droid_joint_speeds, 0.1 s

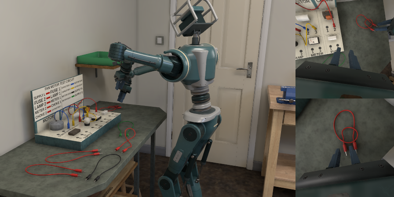R joints 77 11 -101 44 107 -52 -42, 633 -50 62, 17 38 -91, 92 -39 1, 28. L joints 115 50 -118 124 73 -64 71, 458 180 231, 43 -5 -90, -13 -99 0, 26. Torso joints 462. Base. Camera -756 1700 701, 53 -81 -27, -83 -55 1

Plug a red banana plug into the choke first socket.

[-0.26, -0.26, 0.12, -0.53, 0.02, 0.03, -0.35, 0.78, 0.00, 0.00, 0.00, 0.00, 0.00, 0.00, 0.00, 0.76, 0.000, 0.000, 0.000, 0.00]
